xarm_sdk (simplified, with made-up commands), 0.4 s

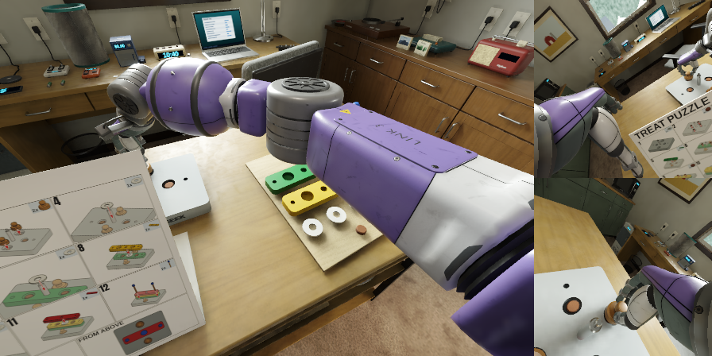R 693 55 79, 0 0 -100, 85 53 0, 16, tips 15 31 124, 24 61 125, 6 62 125, -10 43 56. L 453 398 348, 0 0 -100, -100 0 0, 96, tips 15 12 123, 21 -106 124, 4 -106 125, -13 -107 122. Base. Head -27 45. Camera 178 -37 441, 62 -32 -71, -46 -89 0
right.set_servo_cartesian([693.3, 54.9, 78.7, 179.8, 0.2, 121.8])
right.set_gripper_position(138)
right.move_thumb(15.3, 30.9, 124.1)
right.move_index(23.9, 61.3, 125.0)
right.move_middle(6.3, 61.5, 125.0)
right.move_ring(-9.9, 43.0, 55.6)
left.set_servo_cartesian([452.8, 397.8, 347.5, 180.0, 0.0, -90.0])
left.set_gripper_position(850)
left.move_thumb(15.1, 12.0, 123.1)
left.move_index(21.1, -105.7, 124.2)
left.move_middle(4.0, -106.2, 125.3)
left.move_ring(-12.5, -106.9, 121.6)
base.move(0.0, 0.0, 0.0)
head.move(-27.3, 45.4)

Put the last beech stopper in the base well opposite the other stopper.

right.set_servo_cartesian([693.3, 54.9, 69.6, 179.8, 0.2, 121.7])
right.set_gripper_position(9)
right.move_thumb(16.3, 46.9, 119.1)
right.move_index(22.8, 53.7, 123.0)
right.move_middle(5.8, 54.4, 121.8)
right.move_ring(-9.8, 42.7, 55.9)
